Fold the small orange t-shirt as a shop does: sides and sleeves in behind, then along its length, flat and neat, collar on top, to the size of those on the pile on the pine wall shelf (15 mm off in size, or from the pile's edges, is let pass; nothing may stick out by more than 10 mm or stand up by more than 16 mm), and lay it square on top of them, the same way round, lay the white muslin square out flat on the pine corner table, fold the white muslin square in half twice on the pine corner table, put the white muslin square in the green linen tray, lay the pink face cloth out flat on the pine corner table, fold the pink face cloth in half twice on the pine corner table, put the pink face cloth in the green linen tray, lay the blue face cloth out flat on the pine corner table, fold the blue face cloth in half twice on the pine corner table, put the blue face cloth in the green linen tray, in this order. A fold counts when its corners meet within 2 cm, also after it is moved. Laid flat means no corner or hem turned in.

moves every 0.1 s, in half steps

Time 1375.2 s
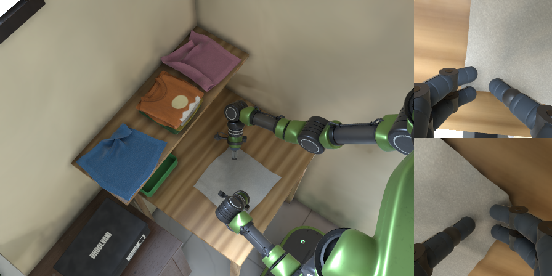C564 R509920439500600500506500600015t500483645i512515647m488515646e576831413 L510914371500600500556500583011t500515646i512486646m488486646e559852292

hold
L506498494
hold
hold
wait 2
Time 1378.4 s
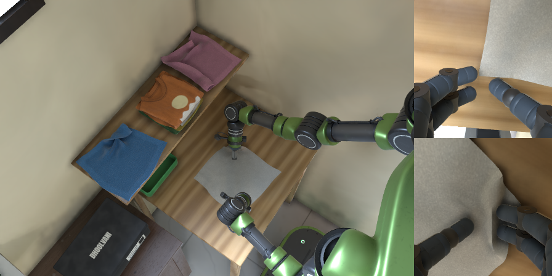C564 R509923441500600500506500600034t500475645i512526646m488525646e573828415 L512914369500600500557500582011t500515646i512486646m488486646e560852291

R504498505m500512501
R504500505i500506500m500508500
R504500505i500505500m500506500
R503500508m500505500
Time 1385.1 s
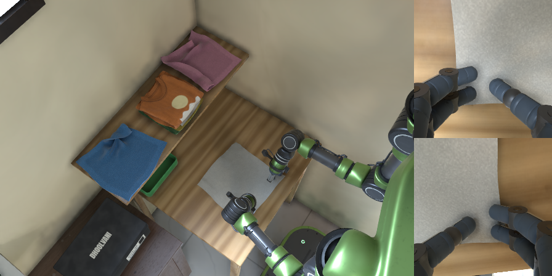C564 R551923412500600500564500577014t500484645i512515646m488515646e631851376 L517923371500600500564500577012t500515645i512486646m488486646e560852291

R520502472500496500500 L525500468500496500500
R520502472500496500500i500501500 L525500468500496500500
R520502472500496500500 L524500471500496500500
R520502472500496500500 L524500471500496500500
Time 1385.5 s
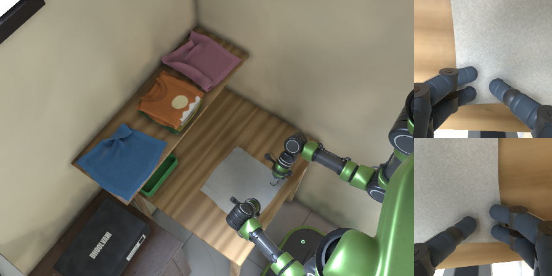C564 R554923408500600501562500578013t500485646i512515647m488515646e635851373 L521923366500600500562500578012t500515645i512486646m488486646e564852287

R520502472497496499500 L524500471500496500500
R520502472499494498500t500498500 L523500469500496500500
R520502472 L523500469500496500500
R520502472500494500500i500499500 L523500469500496500500
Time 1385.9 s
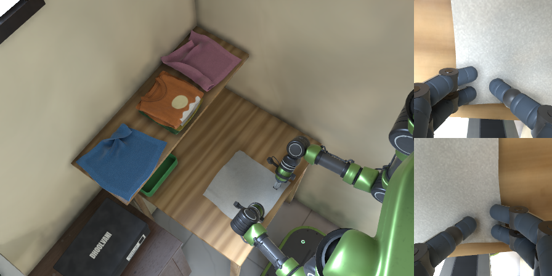C564 R556923404500600500560500580014t500484645i512515646m488515646e638851372 L524923361500600500560500580012t500515645i512486646m488486646e568851282

R521502474 L525500468500496500500m500499501
R519502475500496500500 L525500468500496500500
R519502475500496500500m500500501 L524500471500496500500
R514502480 L516500480
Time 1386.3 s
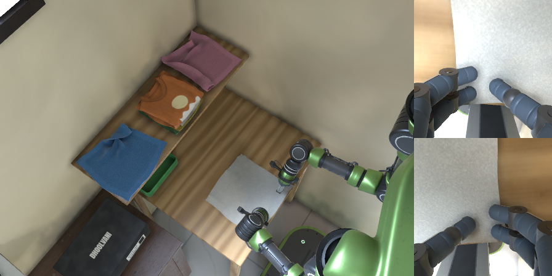C564 R559923401500600500559500581014t500484645i512515646m488515646e641850370 L528923357500600500559500581012t500515645i512486646m488486647e572850277

L511500488500498500500
Rt500499501 Lm500498500
hold
R503502497
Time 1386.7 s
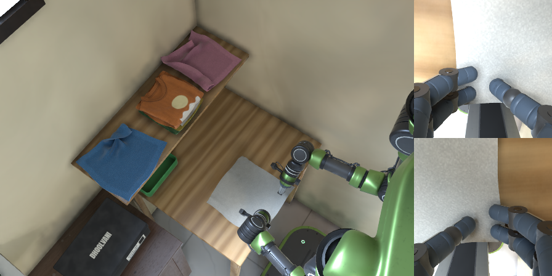C564 R560923399500600500558500582014t500484646i512515646m488515647e642850370 L529923355500600500558500582012t500515645i512486646m488486646e573850276

hold
hold
Rm500501500
L500502500
hold
hold
Rt500499500
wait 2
R507502496 L503502497
R510502492 L506502494
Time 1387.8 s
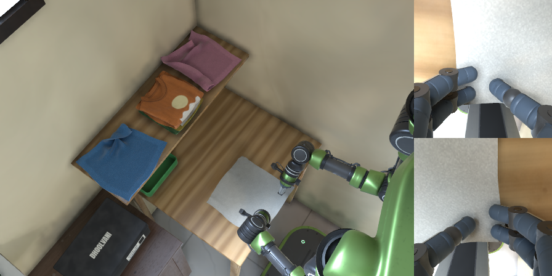C564 R560923399500600500558500582014t500484646i512515646m488515647e643850369 L529923355500600500558500582012t500515645i512486646m488486646e573850276

R514502491m500501500 L510502492m500500501
R514500491 L514502491
R512500492
Li500500501
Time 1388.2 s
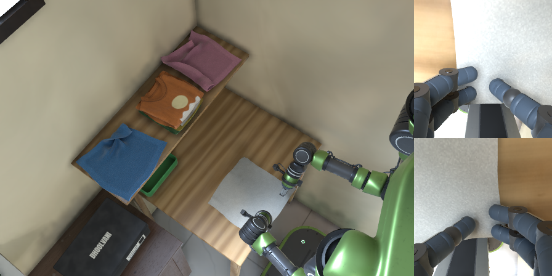C564 R562923398500600500558500582014t500484646i512515646m488515646e644849368 L531923354500600500558500581012t500515645i512486646m488487647e574850275

hold
Li500501500
Rm500499500 Lm500498501
Li500500499
Rt500495500i500505500m500504500 L501502497t500504500i500495500m500494501
R502490499t500485500i500513500m500513500 L501492497t500514500i500486500m500484500
